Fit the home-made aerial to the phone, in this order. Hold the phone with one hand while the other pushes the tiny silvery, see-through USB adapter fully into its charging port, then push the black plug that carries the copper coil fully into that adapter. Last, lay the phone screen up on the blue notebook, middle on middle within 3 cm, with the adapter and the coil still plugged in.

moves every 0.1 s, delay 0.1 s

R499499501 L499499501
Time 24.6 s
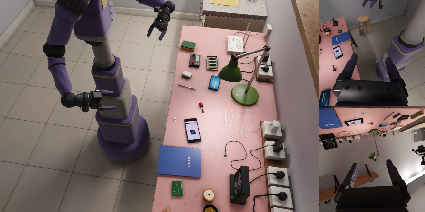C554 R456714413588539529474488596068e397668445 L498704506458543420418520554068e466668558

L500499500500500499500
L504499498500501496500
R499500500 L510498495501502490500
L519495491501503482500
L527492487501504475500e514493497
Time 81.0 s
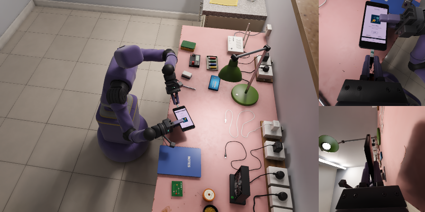C554 R537765417591500541500600500008e463806420 L530764444526569432406500465013e519754528

L497489505
R499498500 L496482508
R498499496500501500500 L496480511
R497499491500502502500 L495480513
R496500482499504504500 L493483516
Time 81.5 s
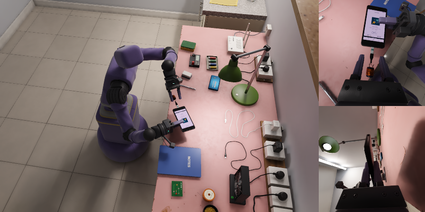C554 R537765417591500541500600500008e463805420 L529759447526569432407500464036e518750529

R494500474499505506500 L493486519
R493500468499507507500 L494489517
R492500462499508508500 L494492514
R491501458499508509500 L496496508
R491501457498509510500
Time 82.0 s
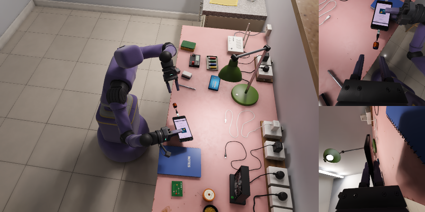C554 R534766400594512531487599499008e460800412 L526751456526569432407500464036e518747535

R491501457498510510500
R490502458498510510500
R491502462498509509500 L499499502
R492501467499508508500
R493501474499507507500
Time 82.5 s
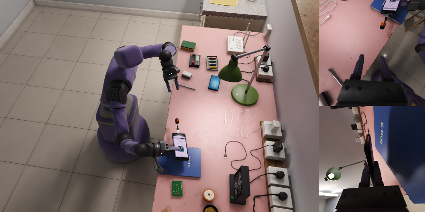C554 R530767376594531515469595499008e457789402 L526751456526569432407500465036e518747536

R495501481499505506500
R499504487499503505500
R502508492499501504500
R502509496500500503500
R502509498500500502500
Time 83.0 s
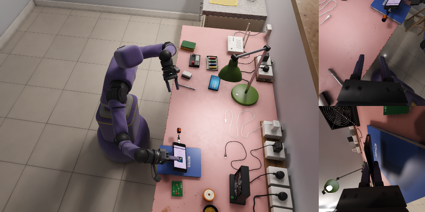C554 R529770366591542507458591500008e456782398 L526751456526569432407500465036e518747536

R501507499
R500503501
hold
R498499502
hold
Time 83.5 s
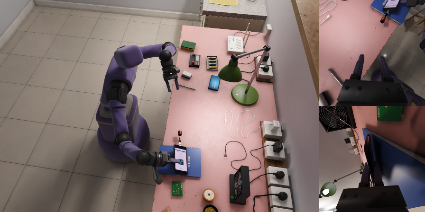C554 R530774365590543507456590500008e457782398 L526751456526569432407500464036e518747536

hold
R499499502500500500524
hold
hold
hold
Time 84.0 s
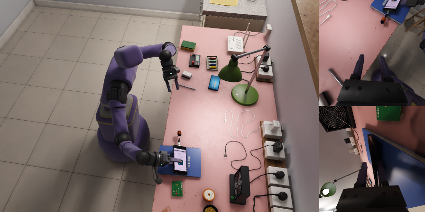C554 R530774365590544507456590500030e457783398 L526751456526569432407500465036e518747536

R499499501
hold
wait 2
R499498501500500502500
R497499502500500508500
R495499502500500514500
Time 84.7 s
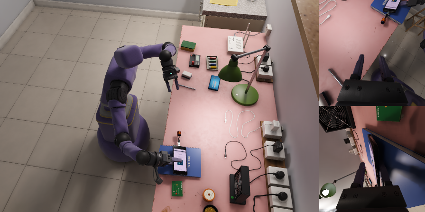C554 R530774365588546507454589500032e457782398 L526751456526569432407500465036e518747536

R493500502500500517500
R492500502500500517500
R492500501500501514500
R493501501500501511500
R495501502501500509500
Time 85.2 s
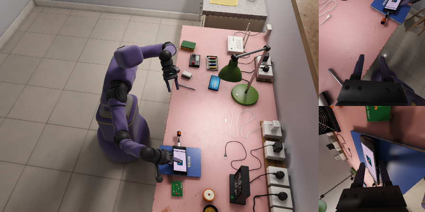C554 R527774365571570507430571501032e458771395 L526751456526569432407500464036e518747536

R496500502501499509500
R496500502500500509500
R495501502500500508500
R494500502500500506500
R493498502
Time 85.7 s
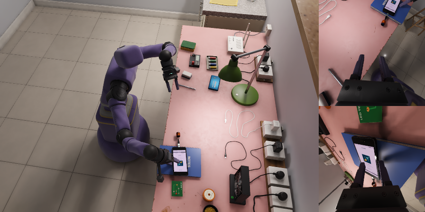C554 R525775365559581508419559501032e462766395 L526751456526569432407500464036e518747536

R488491502499500499500
R482482503499500497500
R476471503500500495500
R473465503500500494500e480485495
R475467503500500495500e479482496
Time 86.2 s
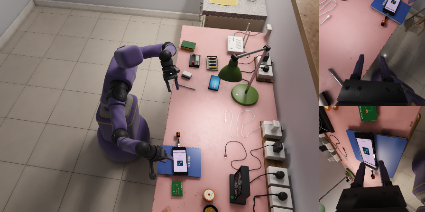C554 R517765365562578507422562501032e457764393 L526751456526569432406500465036e518747536

R479474502500500497500e486485498
R488486502500499498500e497495500
Re502500500
R499500502
hold
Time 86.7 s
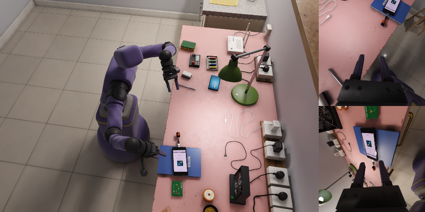C554 R510756365565575507424566500032e450758392 L526751456526569432407500465036e518747536

hold
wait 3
R498501503
hold
hold
hold
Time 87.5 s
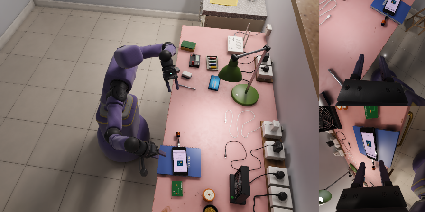C554 R510756365565575507424565500032e449758392 L526751456526569432407500465036e518747536

hold
hold
hold
hold
hold
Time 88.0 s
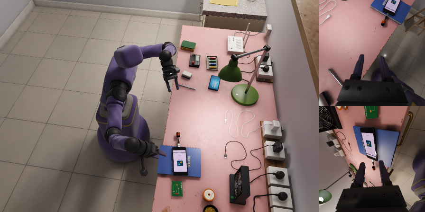C554 R510756365565575507424566500032e449758392 L526751456526569432407500465036e518747536

hold
hold
hold
hold
hold
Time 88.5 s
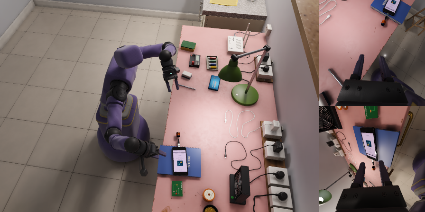C554 R510756365565575507424566500032e449758392 L526751456526569432407500465036e518747536

done
